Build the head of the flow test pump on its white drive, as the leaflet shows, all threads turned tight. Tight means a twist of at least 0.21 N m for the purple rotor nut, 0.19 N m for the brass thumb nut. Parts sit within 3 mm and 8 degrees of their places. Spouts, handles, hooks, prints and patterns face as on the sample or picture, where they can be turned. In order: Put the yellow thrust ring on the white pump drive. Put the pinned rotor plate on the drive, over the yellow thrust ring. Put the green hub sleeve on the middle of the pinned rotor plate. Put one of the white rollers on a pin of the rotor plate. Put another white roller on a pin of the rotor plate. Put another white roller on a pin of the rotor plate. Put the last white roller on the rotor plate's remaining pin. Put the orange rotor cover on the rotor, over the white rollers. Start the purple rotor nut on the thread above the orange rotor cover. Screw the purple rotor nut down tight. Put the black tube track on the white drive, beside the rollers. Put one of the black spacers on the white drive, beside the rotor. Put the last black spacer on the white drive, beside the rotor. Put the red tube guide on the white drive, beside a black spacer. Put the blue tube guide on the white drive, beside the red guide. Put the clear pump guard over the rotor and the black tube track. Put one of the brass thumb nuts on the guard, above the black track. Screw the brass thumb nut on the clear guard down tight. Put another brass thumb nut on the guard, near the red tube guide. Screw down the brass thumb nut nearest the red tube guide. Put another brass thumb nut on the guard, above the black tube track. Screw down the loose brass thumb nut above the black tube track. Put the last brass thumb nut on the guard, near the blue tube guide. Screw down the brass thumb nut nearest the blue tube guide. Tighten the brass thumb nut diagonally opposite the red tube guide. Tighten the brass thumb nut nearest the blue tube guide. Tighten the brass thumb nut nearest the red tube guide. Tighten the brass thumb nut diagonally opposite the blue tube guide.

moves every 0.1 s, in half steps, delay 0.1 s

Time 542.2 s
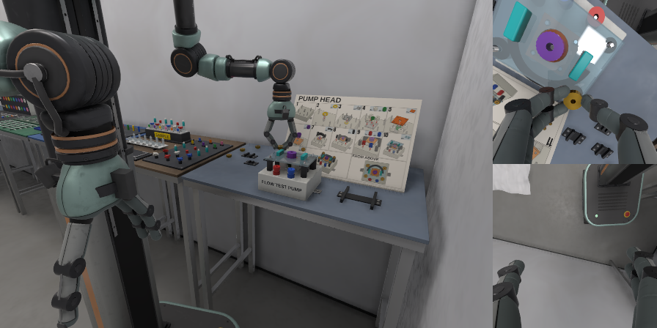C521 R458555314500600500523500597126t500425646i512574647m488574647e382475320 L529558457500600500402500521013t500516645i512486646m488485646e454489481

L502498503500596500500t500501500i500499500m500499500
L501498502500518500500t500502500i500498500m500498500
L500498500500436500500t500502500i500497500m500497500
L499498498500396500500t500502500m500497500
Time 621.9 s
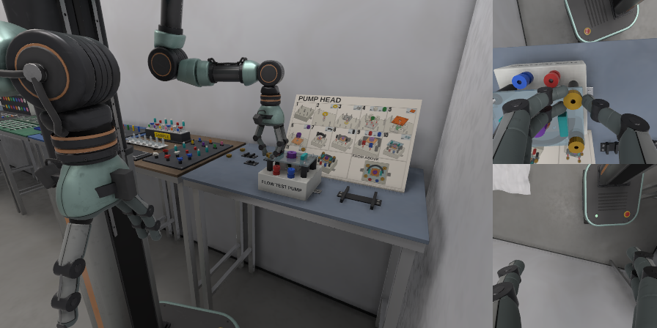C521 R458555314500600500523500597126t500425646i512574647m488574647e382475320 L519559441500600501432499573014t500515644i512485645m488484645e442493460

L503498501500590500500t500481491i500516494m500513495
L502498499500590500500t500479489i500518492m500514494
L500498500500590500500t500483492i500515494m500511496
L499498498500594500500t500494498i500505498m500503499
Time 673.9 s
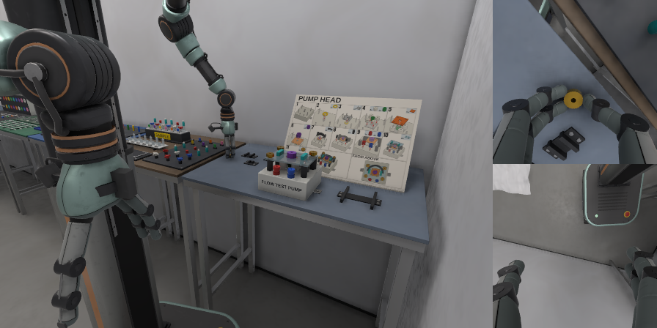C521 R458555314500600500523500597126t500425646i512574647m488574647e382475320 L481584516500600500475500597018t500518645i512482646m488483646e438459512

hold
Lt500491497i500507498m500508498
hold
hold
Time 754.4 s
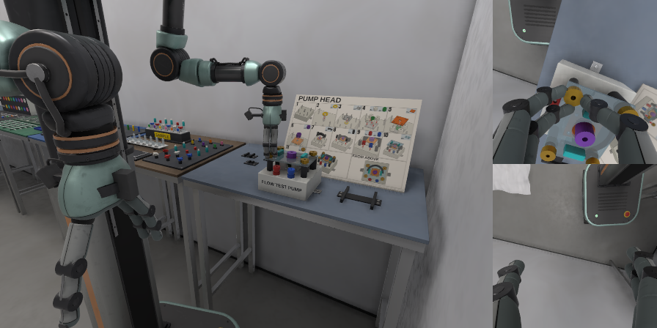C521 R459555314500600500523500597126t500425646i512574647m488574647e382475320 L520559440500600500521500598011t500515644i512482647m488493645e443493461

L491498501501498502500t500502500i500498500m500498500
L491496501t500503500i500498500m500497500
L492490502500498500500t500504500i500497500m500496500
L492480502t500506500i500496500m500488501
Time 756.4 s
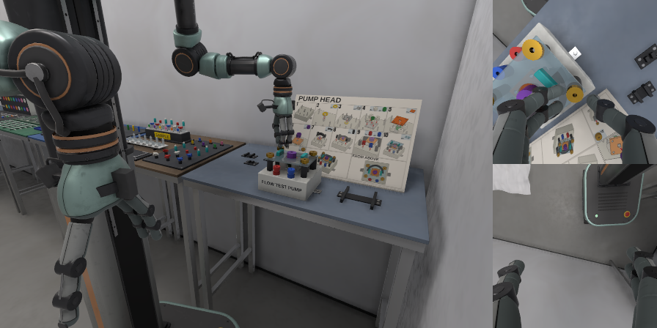C521 R458555314500600500523500597126t500425646i512574647m488574647e382475320 L529555457500600500455500589029t500524645i512477647m488477647e455489482

L498500501500388500500
L500500500500390500500
L500500500500390500500
L500498500500388500500
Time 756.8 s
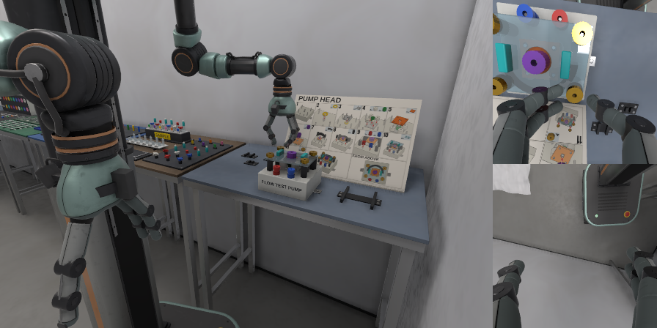C521 R458555314500600500523500597126t500425646i512574647m488574647e382475320 L529555457500600500403500526029t500524645i512477647m488477647e455489482

L499498498500390500500
L497498499500390500500
L498498501500386500500
L500498500500394500500
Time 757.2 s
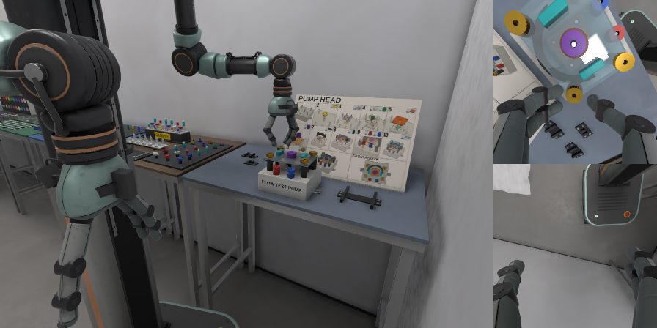C521 R458555314500600500523500597126t500425646i512574647m488574647e382475320 L529555457500600500416500446029t500524645i512477647m488477647e454488482

L500500500500436500500
hold
hold
L498498501500500500500
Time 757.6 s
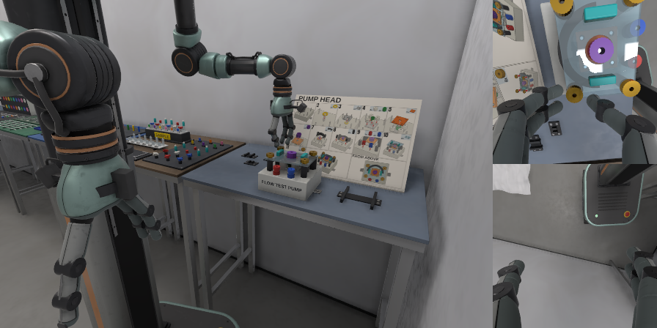C521 R458555314500600500523500597126t500425646i512574647m488574647e382475320 L529555457500600500435500424029t500524645i512477647m488477647e454488482

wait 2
L499504498i500501500
L499512498t500499500m500501500
L499516498
L499516498t500496500i500505500m500504500
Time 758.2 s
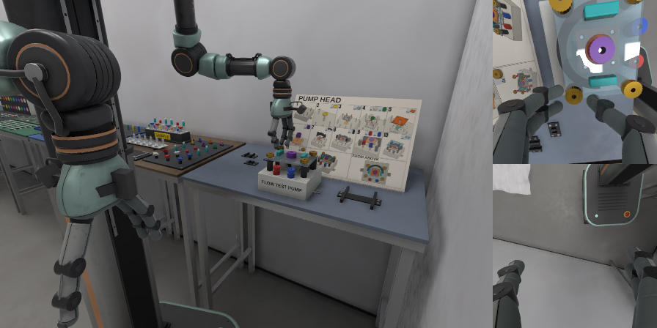C521 R458555314500600500523500597126t500425646i512574647m488574647e382475320 L529557457500600500435500424028t500523645i512478647m488478647e454489481

L500512500t500495500i500506500m500505500
L500506500i500506500m500505500
Lt500495500i500506500m500505500
L502500499t500501500i500506500m500505500
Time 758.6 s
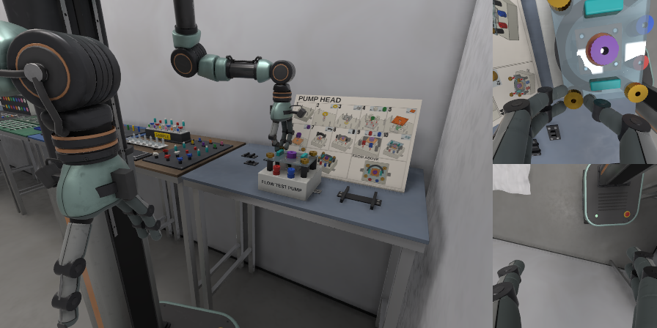C521 R458555314500600500523500597126t500425646i512574647m488574647e382475320 L529559457500600500434500424018t500519645i512484647m488482647e454489480

L502500499502502499500t500495498i500505498m500504498
Lt500484493i500512495m500512495
L499500498500504500500t500473487i500518491m500518492
L499498498500508500500t500472485i500521490m500521491
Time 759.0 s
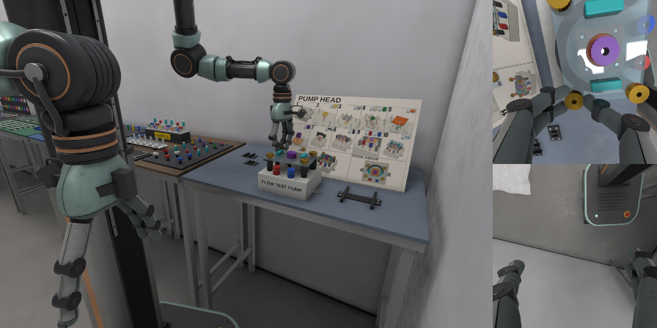C521 R458555314500600500523500597126t500425646i512574647m488574647e382475320 L529559457500600500433500426014t500517645i512486646m488484646e454490479

L499498498500520500500m500522490
L498498501500532500500
L497498502500538500500t500474486
L497496502500538500500i500516493m500523490
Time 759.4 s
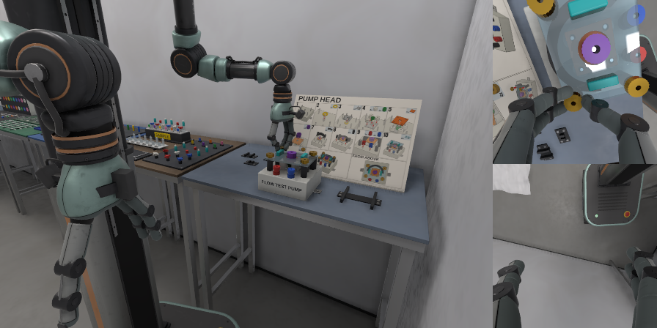C521 R458555314500600500523500597126t500425646i512574647m488574647e382475320 L530559456500600500419500441012t500516644i512490645m488484646e454490479

L498496504500538500500
L498498504500538500500
L498498504500538500500
L498498504500540500500
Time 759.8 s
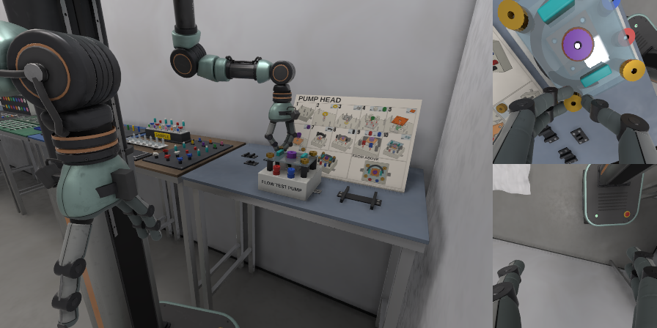C521 R458555314500600500523500597126t500425646i512574647m488574647e382475320 L529559456500600500406500465012t500516644i512490645m488484646e454490479

L498498504500540500500
L498498504500540500500
L500498504500538500500
L499498503501536502500
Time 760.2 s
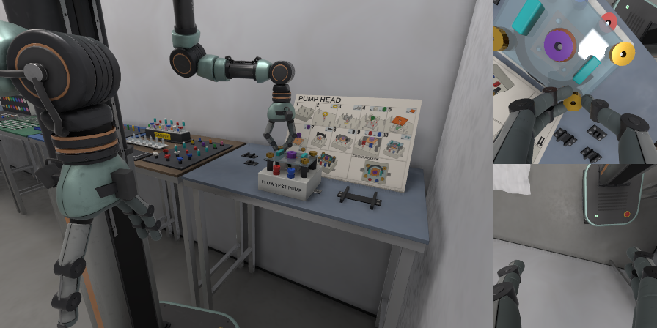C521 R458555314500600500523500597126t500425646i512574647m488574647e382475320 L529559457500600500400500493012t500516644i512489646m488485646e454489480

L498498501501524502500
hold
Li500519491m500521490
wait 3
L499498498
hold
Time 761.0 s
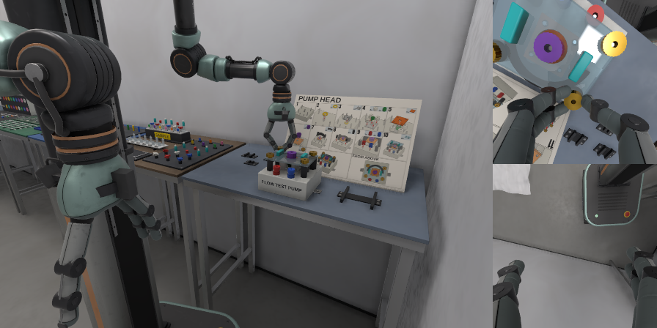C521 R458555314500600500523500597126t500425646i512574647m488574647e382475320 L529559457500600500400500503012t500516644i512488646m488486646e454490480

hold
L499498498500514500500
L499498498500524500500
L499498498500528500500
L499498498500528500500
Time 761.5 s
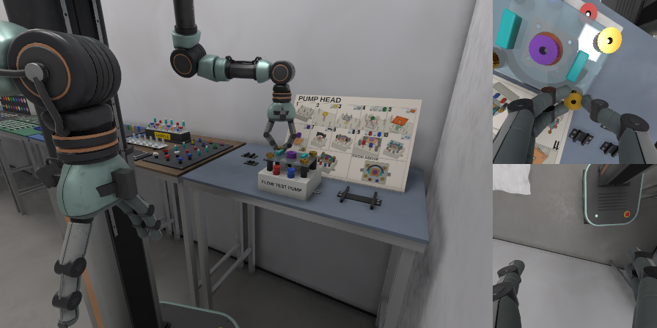C521 R458555314500600500523500597126t500425646i512574647m488574647e382475320 L529559457500600500401500516012t500516644i512487646m488486646e454490480

L498498497500518500500
hold
L498498497
hold
L498498497500504500500
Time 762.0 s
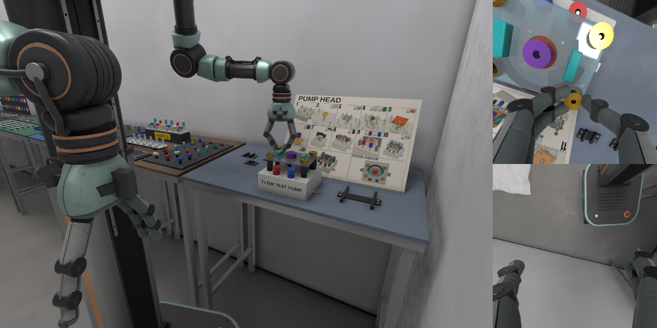C521 R458555314500600500523500597126t500425646i512574647m488574647e382475320 L529559457500600500403500523012t500516644i512487646m488486646e454490480

L498498497500514500500
L498498497500524500500
L498498497498528501500
L498498497498528501500
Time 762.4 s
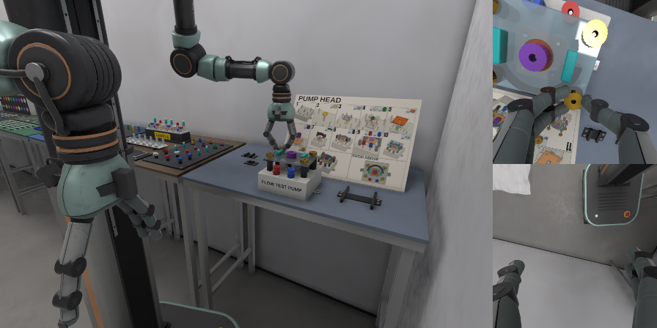C521 R458555314500600500523500597126t500425646i512574647m488574647e382475320 L529559457500600500407500536012t500516644i512487646m488486646e454489480

L498498497500520500500
hold
hold
L498498497t500480491i500516493m500515493
L499498498t500493497i500506498m500505498
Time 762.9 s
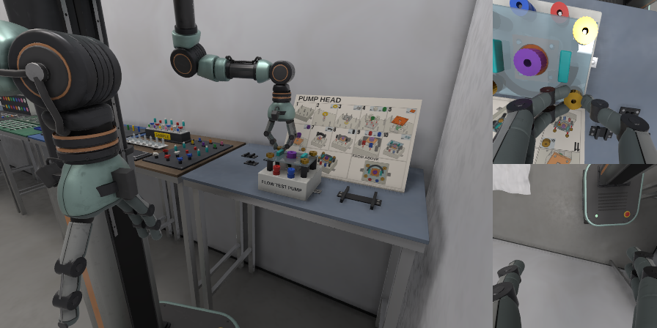C521 R458555314500600500523500597126t500425646i512574647m488574647e382475320 L529559457500600500410500543013t500516644i512486646m488486646e454489480

Lt500501500i500499500m500499500
Lt500502500i500498500m500498500
L497498499500500500500t500503500i500497500m500497500
Li500497500m500497500
Lt500502500
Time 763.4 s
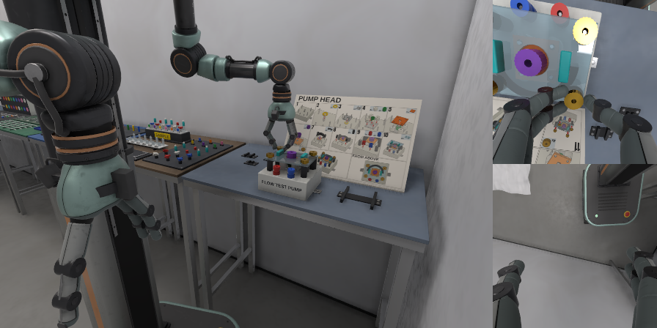C521 R458555314500600500523500597126t500425646i512574647m488574647e382475320 L529559457500600500410500543020t500520644i512483646m488482646e454489480

L499498498500494500500t500499500
L499498498500464500500
L499500498500432500500m500500499
L500500500500418500500
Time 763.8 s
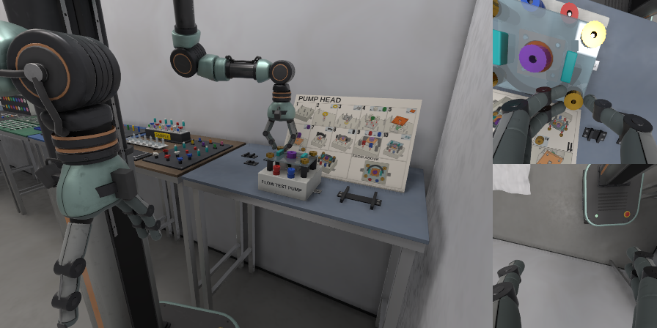C521 R458555314500600500523500597126t500425646i512574647m488574647e382475320 L529559457500600500402500519020t500519644i512482647m488481646e454489480

L500498500500412500500
L500498500500414500500
L499498498500414500500t500498501i500504500m500502501
L499500498500414500500t500497501i500505500
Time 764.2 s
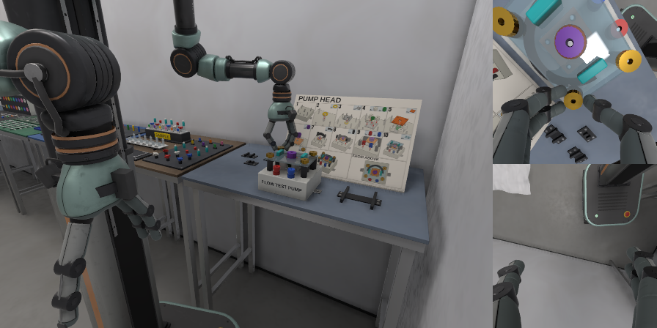C521 R458555314500600500523500597126t500425646i512574647m488574647e382475320 L529559457500600500410500456020t500519645i512482647m488481646e454489480

L499500498500418500500t500497501i500505500m500503501
L499500498500448500500t500501500i500501500m500499500
L500498500t500489496i500507497m500508497
Lt500479490i500515494m500517493
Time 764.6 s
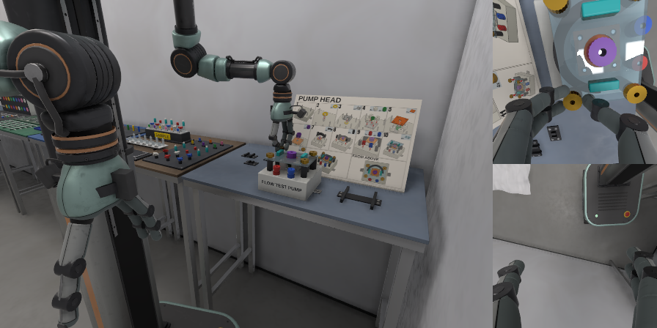C521 R458555314500600500523500597126t500425646i512574647m488574647e382475320 L529559456500600500434500425016t500517645i512486646m488481647e454490479

L498500501500502500500t500472484i500521490m500524489
L498498501500504500500t500474485i500519491m500523490
L497498502500508500500t500474486m500524490
L497498502500520500500i500515493
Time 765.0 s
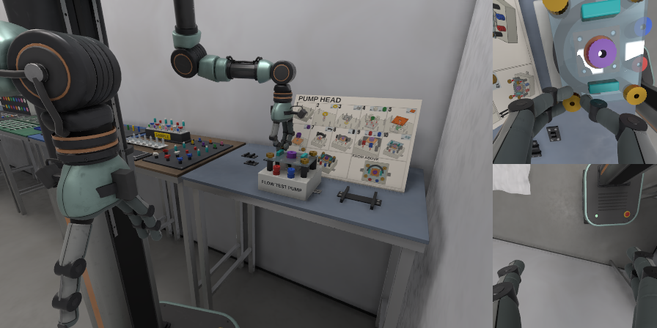C521 R459555314500600500523500597126t500425646i512574647m488574647e382475320 L530559456500600500432500426011t500514644i512490645m488482646e454490479

L497496502500532500500m500525489
L498496504500538500500
L498498504500538500500
L498498504500526500500
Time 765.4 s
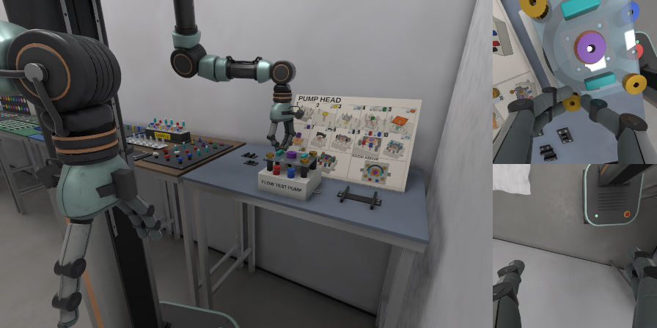C521 R458555314500600500523500597126t500425646i512574647m488574647e382475320 L529559456500600500417500444012t500515644i512488645m488483646e454490479

hold
L500498500i500519492m500523490
hold
L500498500500504500500
L500498500500514500500
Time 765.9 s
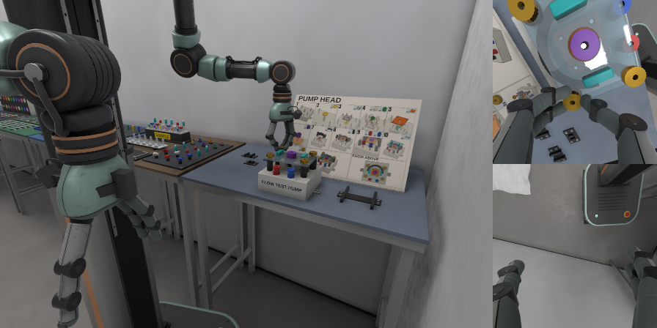C521 R458555314500600500523500597126t500425646i512574647m488574647e382475320 L529559456500600500415500448012t500515644i512488646m488484646e454490479

L500498500500524500500
L500498500500528500500
L500498500500526500500
L499498498500516500500
